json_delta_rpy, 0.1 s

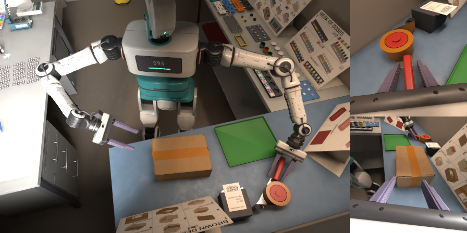R 424 -95 182, 1 82 -57, 100 -1 0, 76. L 479 589 23, 70 -34 -63, -43 -90 1, 50. Base. Camera 858 153 1086, -54 -7 -84, -10 99 -1

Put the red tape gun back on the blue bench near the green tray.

{"left": {"position": {"x": -1.5, "y": 0.7, "z": -0.3}, "rotation": {"roll": 2.0, "pitch": 3.8, "yaw": 0.0}}}
